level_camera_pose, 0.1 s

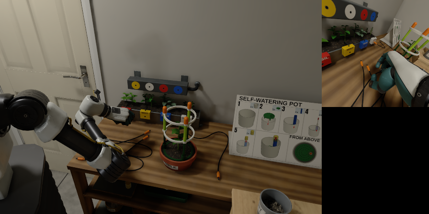R -179 688 927, 15 94 31, 97 -20 11, 12, tips 18 28 107, 17 66 107, 7 44 74, -10 40 66, -21 39 60. Base. Camera 823, 0 54 84, 100 0 0
R455672482515594531597480511012t500500500i500500500m500500500r500500500l500500500 B500500500

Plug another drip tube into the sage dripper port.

R465677485518592535598486487012l500500499
